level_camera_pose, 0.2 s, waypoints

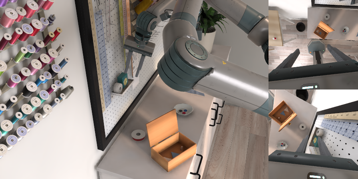R -40 636 1169, -29 95 9, -94 -30 18, 42. L 167 499 914, 0 100 0, 21 0 98, 128. Camera 1059, -2 53 85, 100 5 0
R490659542471595509406470518042 L542625478500600500521500598128

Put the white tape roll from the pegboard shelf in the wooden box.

R478664542469594514414466538042 L542625479500600500521500598128
